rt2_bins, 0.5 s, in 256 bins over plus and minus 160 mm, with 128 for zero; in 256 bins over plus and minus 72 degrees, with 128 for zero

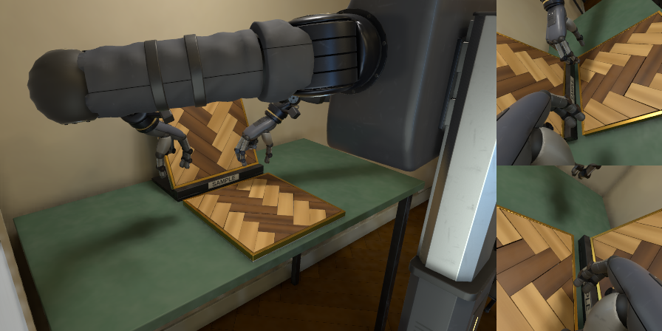R 492 -67 913, 1 0 -100, 50 87 0, 57, tips 15 11 124, 24 83 126, 6 83 126, -10 40 66, -21 39 59. L 488 222 973, 0 0 -100, -21 98 0, 58, tips 15 -10 125, 24 -83 125, 6 -84 126, -10 -41 66, -21 -39 60. Base. Camera -254 657 1339, 67 -63 -39, -68 -73 1

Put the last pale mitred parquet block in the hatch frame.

0 106 45 162 128 128 148 103 128 128 128 128 128 128 128 128 128 128 128 128 128 128 128 128 128 128 128 128 128 101 128 128 128 128 128 128 128 128 128 128 128 128 128 128 128 128 128 128
